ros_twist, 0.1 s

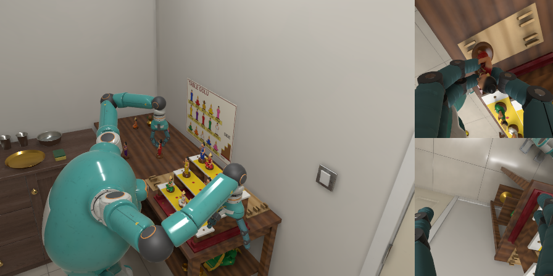R 402 -418 1139, 1 0 -100, -53 85 -1, 126, tips 0 -75 145, 12 75 146, -12 74 146. L 313 365 1079, 1 1 -100, 96 -27 0, 10, tips 0 15 145, 12 -12 146, -12 -11 146. Base. Camera 44 -1161 1907, 30 84 -45, 95 -31 5

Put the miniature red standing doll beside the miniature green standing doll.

right_twist: {linear: {x: 0.000, y: 0.000, z: 0.000}, angular: {x: 0.00, y: 0.00, z: 0.00}}
right_gripper: {position: 0.126}
right_thumb: {thumb_x: 0.000, thumb_y: 0.000, thumb_z: 0.000}
right_index: {index_x: 0.000, index_y: 0.000, index_z: 0.000}
right_middle: {middle_x: 0.000, middle_y: 0.000, middle_z: 0.000}
left_twist: {linear: {x: 0.025, y: -0.237, z: 0.059}, angular: {x: -0.01, y: -0.01, z: 0.52}}
left_gripper: {position: 0.000}
left_thumb: {thumb_x: 0.000, thumb_y: 0.000, thumb_z: 0.000}
left_index: {index_x: 0.000, index_y: 0.000, index_z: 0.000}
left_middle: {middle_x: 0.000, middle_y: 0.009, middle_z: -0.010}
cmd_vel: {linear: {x: 0.000, y: 0.000}, angular: {z: 0.00}}
